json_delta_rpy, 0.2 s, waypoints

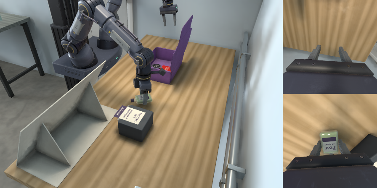R 549 -340 807, 0 0 -100, 60 -80 0, 53. L 462 327 939, 19 0 -98, -98 -1 -19, 60. Base. Camera 853 -1066 1459, -31 72 -62, 92 40 0

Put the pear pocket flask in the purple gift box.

{"right": {"position": {"x": -3.0, "y": 3.8, "z": 57.3}, "rotation": {"roll": 0.0, "pitch": 0.1, "yaw": 0.5}, "grip": 0.41}, "left": {"position": {"x": -0.1, "y": 0.4, "z": 0.5}, "rotation": {"roll": 0.0, "pitch": 0.2, "yaw": 0.0}}, "base": {"forward": -0.4, "left": 0.2, "turn_left": 0.0}}
